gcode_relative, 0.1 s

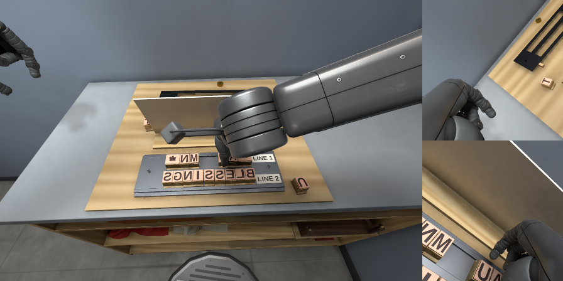R 393 18 924, -3 -1 -100, 98 19 -3, 23, tips 15 20 125, 15 73 125, 7 44 71, -10 40 62, -22 39 57. L 389 399 1107, 0 0 -100, -98 18 0, 25, tips 15 -19 124, 15 -75 125, 6 -43 74, -9 -40 65, -21 -39 60. Base. Head 7 42. Camera 147 13 1272, 63 9 -77, 12 -99 -2

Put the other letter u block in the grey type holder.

T1 G91 G1 X-5.8 Y-4.9 Z6.7 A0.4 B0.1 C6.9 S24.9
T1 M100 (ring) 0.4 -0.2 1.5
T1 M100 (little) -0.1 0.0 1.0
T2 G91 G1 X0.0 Y0.0 Z0.0 A0.0 B0.0 C0.0 S24.9
